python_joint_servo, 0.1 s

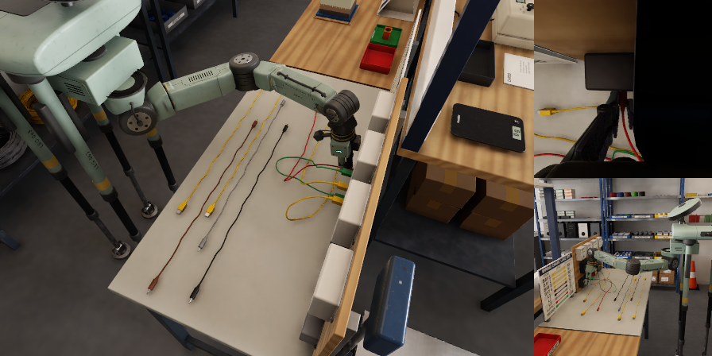R joints -51 95 81 78 -82 -93 -26, 854 155 870, 19 11 -98, 1 -99 -11, 12. Torso joints 589. Base. Camera 882 -548 1664, -23 56 -79, 92 38 0
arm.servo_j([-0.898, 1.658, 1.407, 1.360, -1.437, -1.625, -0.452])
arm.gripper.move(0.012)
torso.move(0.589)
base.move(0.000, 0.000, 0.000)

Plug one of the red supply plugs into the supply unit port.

arm.servo_j([-0.899, 1.657, 1.406, 1.363, -1.438, -1.624, -0.452])
arm.gripper.move(0.000)
